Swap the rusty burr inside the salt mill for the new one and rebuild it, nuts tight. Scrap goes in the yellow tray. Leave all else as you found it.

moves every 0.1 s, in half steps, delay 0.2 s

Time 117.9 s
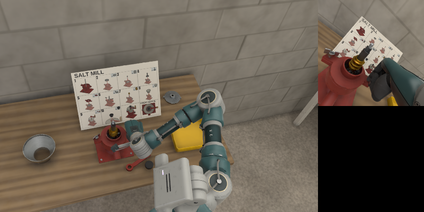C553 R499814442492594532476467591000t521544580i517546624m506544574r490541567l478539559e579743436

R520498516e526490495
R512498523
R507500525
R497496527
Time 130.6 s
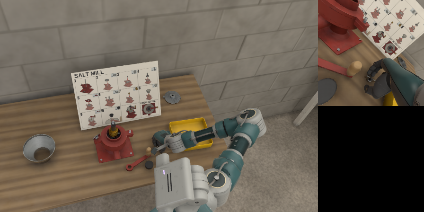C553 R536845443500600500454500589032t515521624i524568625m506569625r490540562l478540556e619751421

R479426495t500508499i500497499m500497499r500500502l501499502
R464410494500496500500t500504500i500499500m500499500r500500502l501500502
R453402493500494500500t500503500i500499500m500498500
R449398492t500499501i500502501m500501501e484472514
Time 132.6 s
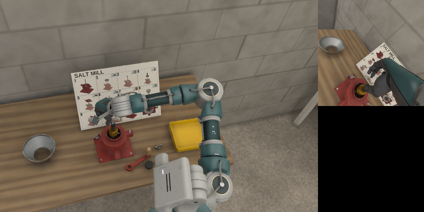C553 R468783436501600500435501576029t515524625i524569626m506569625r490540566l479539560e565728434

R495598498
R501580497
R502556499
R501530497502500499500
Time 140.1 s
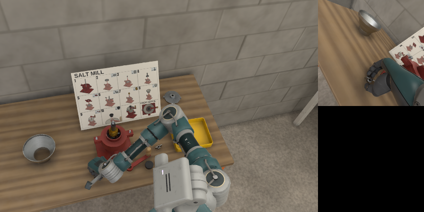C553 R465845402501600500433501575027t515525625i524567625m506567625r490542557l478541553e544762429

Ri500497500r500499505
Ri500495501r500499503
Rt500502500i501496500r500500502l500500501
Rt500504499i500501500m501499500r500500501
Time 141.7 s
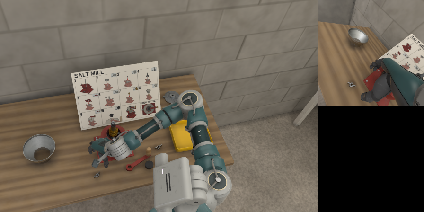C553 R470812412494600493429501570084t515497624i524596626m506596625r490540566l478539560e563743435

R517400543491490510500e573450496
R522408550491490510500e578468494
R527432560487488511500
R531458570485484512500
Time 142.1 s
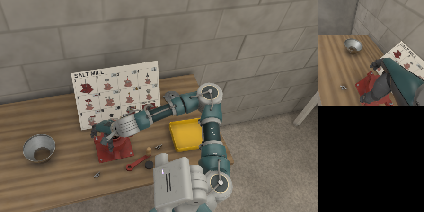C553 R473792421489598486423500564086t515496624i524597626m506597625r490540566l478539560e578733435

R533488577483482512500
R533510575483484512500
R526544557487488511500
R517570536494492506500e518536498
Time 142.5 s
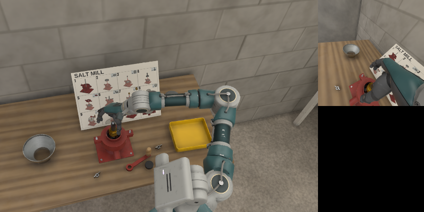C553 R480788436483595473417501555086t515496624i524597626m506597625r490540566l478539560e592736433

R508584516497496503500e503534501
R501578504e494530502
R501562496e494522502
R501540496502500499500
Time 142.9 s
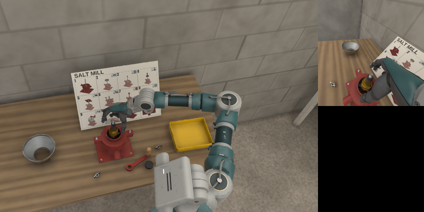C553 R482803442481593468414500552086t515496624i524597626m506597625r490540566l478539560e594743433

R499518496
hold
hold
hold
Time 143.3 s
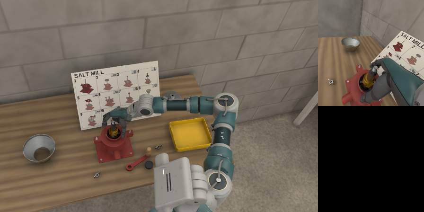C553 R482808441481593469414500552086t515496624i524597626m506597625r490540566l478539560e593745433

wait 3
R501510497
R503524497
R503528497
R501524497
R499518498
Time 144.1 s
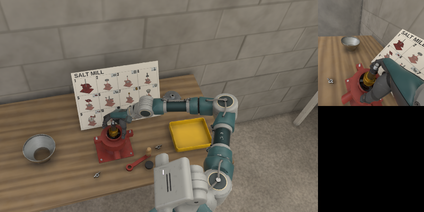C553 R482812442481593469414500552086t515496624i524597626m506597625r490540566l478539560e593747433

R499514496
hold
R501502497
hold
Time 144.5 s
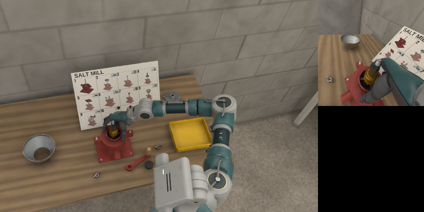C553 R482815441481593469414500552086t515496624i524597626m506597625r490540566l478539560e592748433

Rt500505500i500496500m500494500
hold
Rt500505500i500496500m500495500
Rt500505500i500496500m500495500
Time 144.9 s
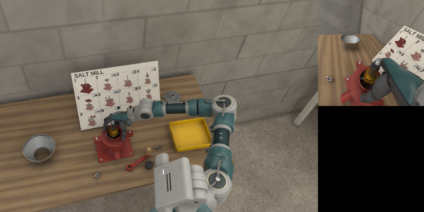C553 R482815442481593469414500552078t515500624i524594626m506592625r490540566l478539560e592748433

Rt500505500i500496500m500495500
Rt500505500i500496500m500495500
Rt500504500i500496500m501500500
Rt499500500i500501500
Rt501517499i499492500m500491499r500500499l501500499
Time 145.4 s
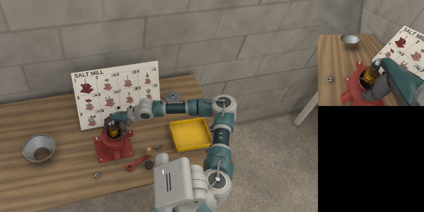C553 R482815442481593469414500552069t515505624i524589625m506589625r490540566l478539560e592748433

Rt502534495i499483499m499482497r500500497l501500497
Rt504546489i498476498m499475495
R499498496r500500497l501500497
Rt504547487i498475497m500474494r500500497l501500497
Rr500500497
Rr500500497l500500498
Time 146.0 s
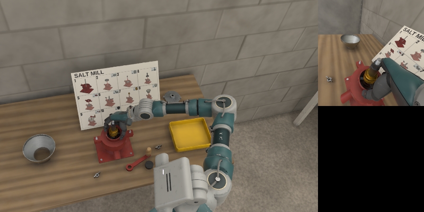C553 R482815442481593469414500552064t515508625i524588625m506587625r490540562l479539556e592748433

Rt503546487r500500497l500500498
hold
R499488496i498475497r500501498l500501498
R499468496
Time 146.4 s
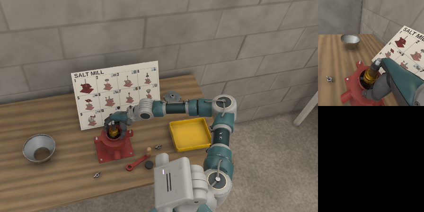C553 R482815442481593469414500552064t515508624i524588625m506587625r491540559l479539553e592748433

R499442496
R499420496r499501499l500501499
R501410497
R499408498e508468497
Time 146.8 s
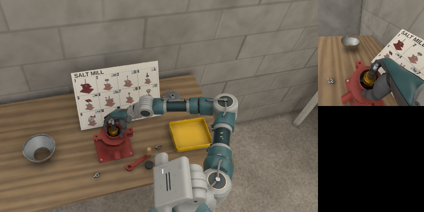C553 R482806442481593469415500552064t514508624i524587625m506587625r490541557l479540552e594745433

R499410496t505547487r500501499l500501499e506466498
R499412496e499466498
R487420488
R464432470
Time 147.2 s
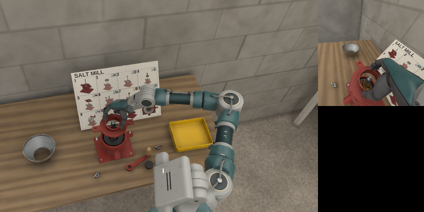C553 R482789442481593469414500552064t514508624i524587625m506587625r490542556l478542551e595738432

R441442451
R425454437
R421474432e424472507
R421498432e424480505
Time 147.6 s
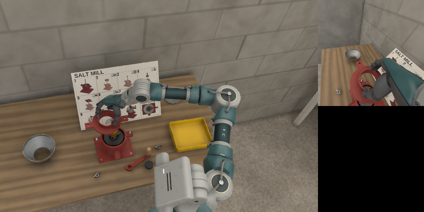C553 R474778435481593469414500552064t514508624i524587625m506587625r490542556l478542551e590734433

R428530440e425502505
R441560451e434522504
R455584463e444534503
R464592468t506547487r500501500e452542502
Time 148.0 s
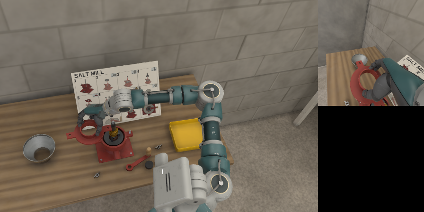C553 R457783421482593469414500552064t514508624i524587625m506587625r490542556l478542551e570732435

R468596469e456548501
R468596469e453554497
R467596471
R467596471500500500500e450560490
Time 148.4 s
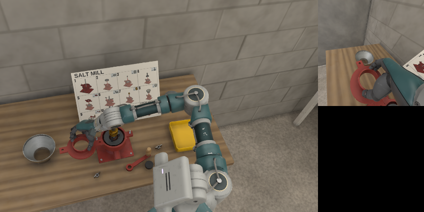C553 R450801416481593469414500552064t515508625i524587625m506587625r490543556l478542550e562739435

R467594471e453562487
R468594469e449564482
R471588472e459562480
R475580477e463556479
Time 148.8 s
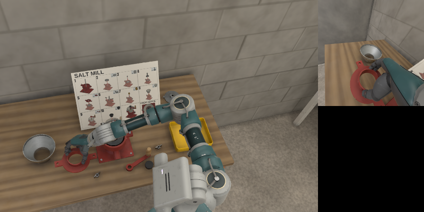C553 R443822410482593469414501552064t515508625i524587625m506587625r490543556l478542550e552751433

R485562486e475544483
R493542492e485530488
R499526498e491520493
R501516497e496514495
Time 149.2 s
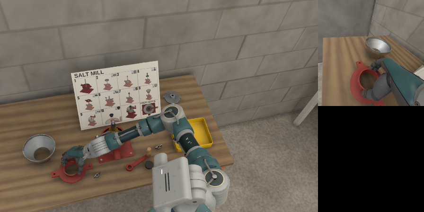C553 R438839406482593469414501552064t515508625i524587625m506587625r490543556l478542550e545764429

R501510497e497508497
Re495504498
hold
hold
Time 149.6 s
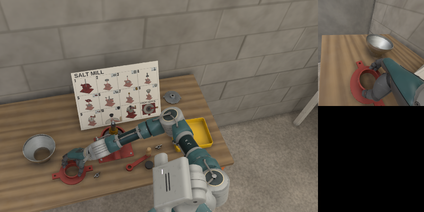C553 R438841406481593469414500552064t515508625i524587625m506587625r490543556l478542550e544766428

hold
R501504497t502525497i498487500m500487499
Rt499500500i499500500m500499500
Rt500499500i500501500m500501500
Rt500499500i500501500m500501500
Rt500499500i500502500m500502500
Rt500498500i500502500m500502500
Rt500491499i500508500m500509500r500498503l500499503
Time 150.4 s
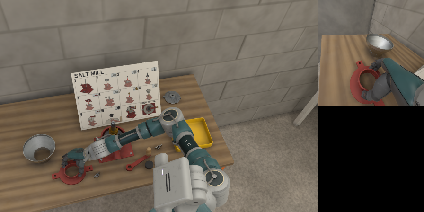C553 R438842406481593469414500552069t515505624i524589625m506589625r490543556l478542550e544766428

Rt500489500i500509501m500515500r500497504
Rt500492500i500508500m500516500r500498506l501498506
Rt500498500i500502499m500512499l500499503
R499488498i500499499
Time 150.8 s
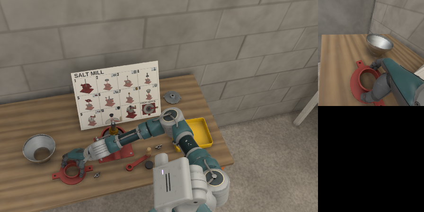C553 R438842406481593469414500552090t515495624i524600626m506601625r490540559l478541553e544767428

R499466496t500502500i500503498m500496500r500500502l500500502
R499454496m500491501r500500502
R499456496i500505498m500490501r500500502
R501472497m500493500r500500502l500500502e498476505
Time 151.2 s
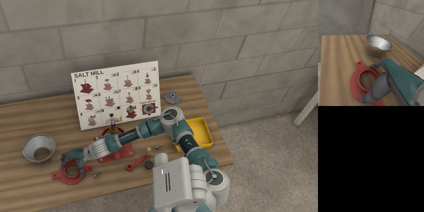C553 R438838406481593469415500552090t515496624i524596627m506606625r490540563l478540557e545764429

R501486497
Rl501500501
hold
hold
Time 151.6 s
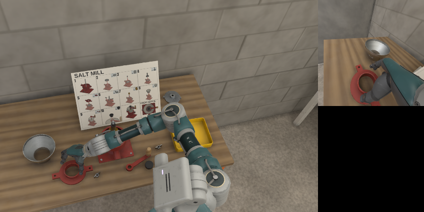C553 R439833406481593469414500552085t515496624i523597627m506597625r490540566l479540559e545760430

Ri500505498m500499500
Rt500498500i498506498m499488499
Rt500495500i495508498m499460483
Rt500493499i493508497m500453464
Rt500494499m501464454
hold
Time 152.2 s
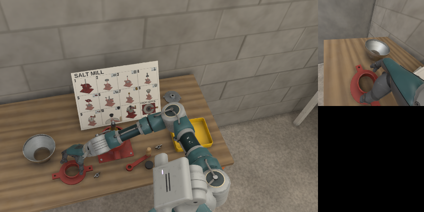C553 R439833406481593469414500552077t515492624i520602625m505568616r490540566l479540559e545760430

Rm501496485
Rm500499495
Rm500500498
hold
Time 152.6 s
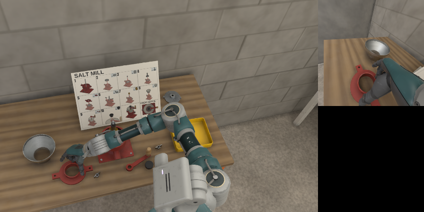C553 R439833406481593469414500552071t515488623i516605624m506544575r490540566l479540559e545760430

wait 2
R508480504502502499500t500506501i499494501
R516460509504502499500t500511501i499488501
R526436519508504497500t500515501i500484501
R533422522509504495500t500513500i500486500
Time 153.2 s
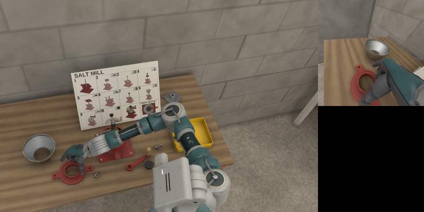C553 R439830407481593470415500553066t515492624i515601625m506544574r490540566l479540559e547758431

R540410529509506495500t500512500i500487500e535432515
R541406528509506495500t500513500i500487500
R541404528509506495500t500513500i500487500
R541406528508504493500t500511500i500495500
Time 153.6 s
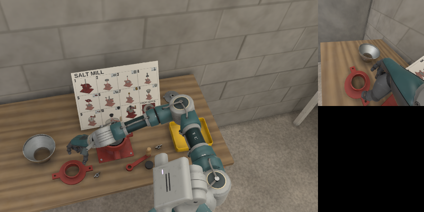C553 R447814413483595476417499556040t515508624i515582625m506544574r490540566l479540559e555745434

R543406532508506493500t500508500i500495500e543436502
R546410535510506492500t500507499i501490499m500500499e546436499
R557424542512508492500t500499500i500499500m500500501
R566442549514510491500t500503499i500497499m500500501
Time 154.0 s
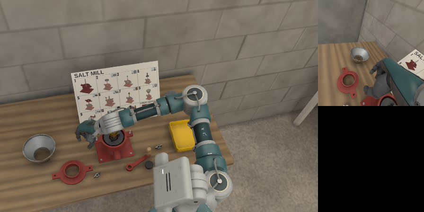C553 R456795420486597483419499559022t515521624i515573625m506544574r490540566l479540559e565733435

R575464557515510488500t500499500i499503500
R579482557517510488500e564482495
R574494555515510488500
R561500547513510489500
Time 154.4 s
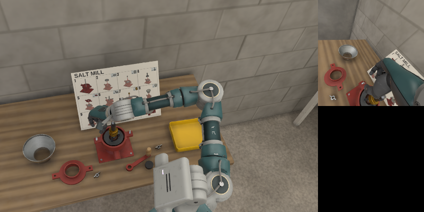C553 R470784432492599494423498564018t515523624i515570625m506544575r490540566l479540559e578727434

R538510529508506493500
R517516511505502496500
R504514501
hold
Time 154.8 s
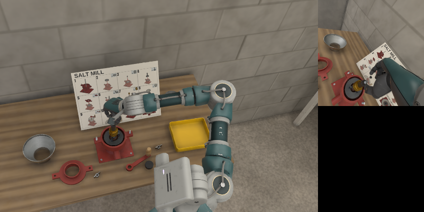C553 R482785441497600502427497568020t515523624i515571625m506544575r490540566l479540559e584728433

hold
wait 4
R499514498500502500500
R499526498
R499532498499502498500
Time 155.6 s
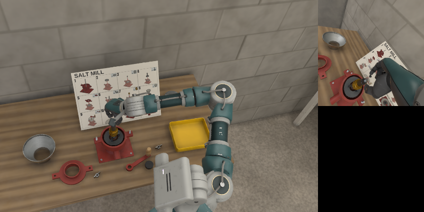C553 R482787441497600502427497568020t515523624i515571625m506544575r490540566l479540559e584728433

R499526498
R501520496
R501514496
R499508498
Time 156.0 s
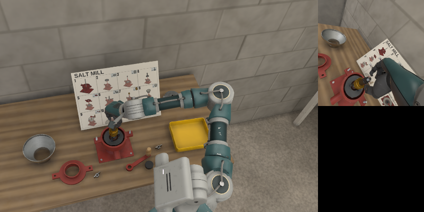C553 R482793441498600502428498569020t515523624i515571625m506544575r490540566l479540559e583731434

hold
hold
Rt500502501i500499501
R501498496t500504501i500497501
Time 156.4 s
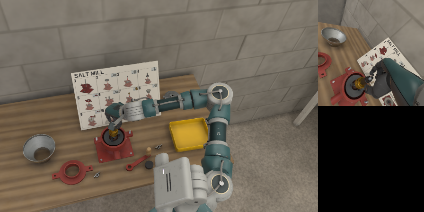C553 R482795441498600502428498569020t515522624i515571625m506544575r490540566l479540559e583732434

Rt500505500i500496500
Rt500506500i500494500
Rt500505500i500494500
Rt500504500i500495500
Rt500504500i501493500
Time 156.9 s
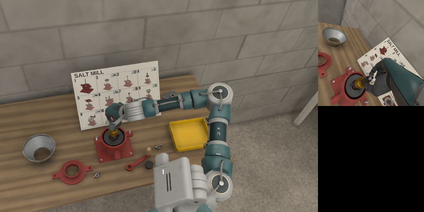C553 R482794441498600502428498569013t515527624i515567626m506544575r490540566l479540559e583732434

Rt500505500i501494500
Rt500505500i501494500
Rt500501499i500496499
Rt501515495i502483494m500500498r500500499l500500499
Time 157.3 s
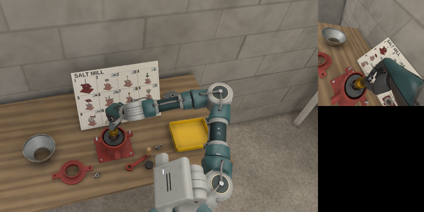C553 R482794441498600502428498569005t515532625i516561626m506544575r490540566l479540559e583732434

Rt503528488i505471486m500500497r500500497l500500497
Rt504536482i508463479m500500497
Rm500500497r500500497
Rt504536482m500500497r500500497l501501498
Rm500500497l501501498
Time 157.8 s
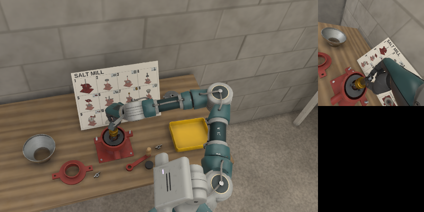C553 R482795441498600502428498569002t516535624i516559626m506544572r490540563l479540556e583732434

Ri508463479m500500497r500500497l500501498
hold
R501496497m500500497r500501497l500500498e499490498
R501492497e499490498
R499484496m500500497l500501498
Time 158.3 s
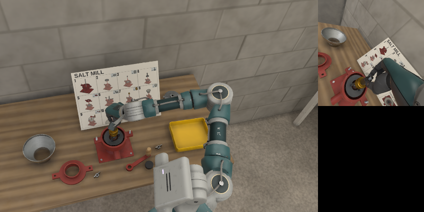C553 R482795441498600502428497569002t515535624i516559626m506544568r490540559l479541554e583731434

R499474496m500500497r499501499
R499460496
R501452496
R501442496m500501499r500501499l500500499
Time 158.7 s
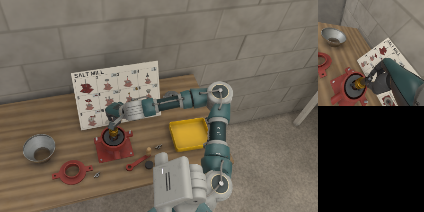C553 R482793441499600501428498569002t515534624i516559626m506544565r490541557l478542552e583730434

R499440496
R499438496
R499440496
R499438496e502474493
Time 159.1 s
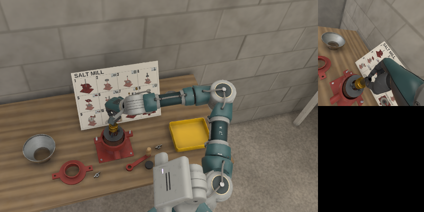C553 R482783441498600502428497569002t515534624i516559626m507545563r490542556l478542551e584726433

R501440496e502474493
R501440496e502476493
R499442498e498480494
R499446498e498482494
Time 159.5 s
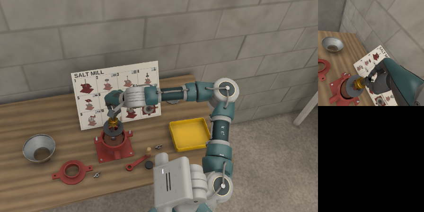C553 R482771441498600502428498569002t515534624i516559626m507545563r490542556l478542551e585720431

R499452496e501484496
R501460496e501486496
R499466496
R499476496
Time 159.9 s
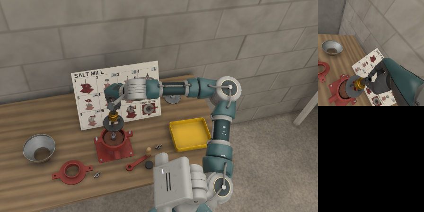C553 R482762441498600502428498569002t515534624i516559626m507545563r490542556l478542551e585718431

R499484496
hold
hold
R501494496
